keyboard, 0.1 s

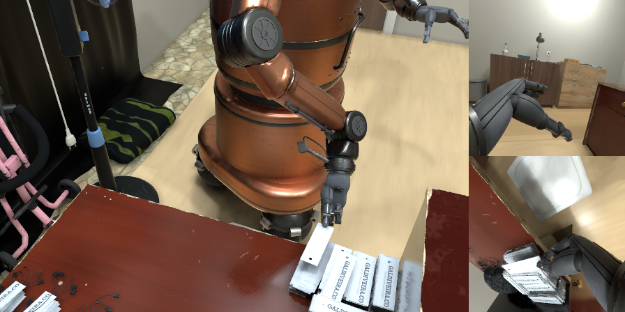R 186 719 609, -26 8 -96, 7 100 6, 0, tips 13 35 104, 14 44 105, 5 37 57, -8 35 52. L 543 530 1078, 1 39 -92, -94 32 12, 81, tips 13 10 103, 18 -89 104, 3 -89 105, -11 -90 102. Camera 767, 0 66 75, 100 0 0

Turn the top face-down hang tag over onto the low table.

R> a1 r8 w1 i1 l1
